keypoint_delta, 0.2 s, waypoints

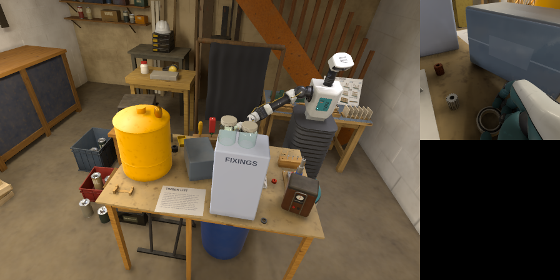R 170 1022 1246, 29 84 -46, -84 0 -54, 24, tips 16 19 107, 16 74 107, 7 44 67, -9 40 60, -21 39 54. Base. Camera 1038, 3 57 82, 100 -5 0

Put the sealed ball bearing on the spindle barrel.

R500497500488501492513501509t501508498i501493498m500500497r500500499l500500498 B500500500
